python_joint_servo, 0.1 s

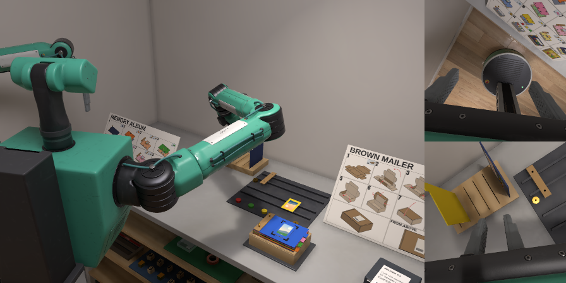R joints 105 42 -108 82 -103 78 90, 750 -348 211, 35 -26 -90, -73 -68 -8, 26. L joints 134 48 -104 114 -56 97 -116, 454 212 394, 0 0 -100, 0 -100 0, 110. Torso joints 596. Base. Camera -703 -574 893, 87 20 -44, 22 -98 0
right.servo_j([1.841, 0.735, -1.881, 1.436, -1.800, 1.366, 1.564])
right.gripper.move(0.026)
left.servo_j([2.345, 0.839, -1.814, 1.988, -0.971, 1.686, -2.021])
left.gripper.move(0.110)
torso.move(0.596)
base.move(0.000, 0.000, 0.000)

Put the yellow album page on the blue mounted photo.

right.servo_j([1.806, 0.625, -1.869, 1.287, -1.830, 1.293, 1.387])
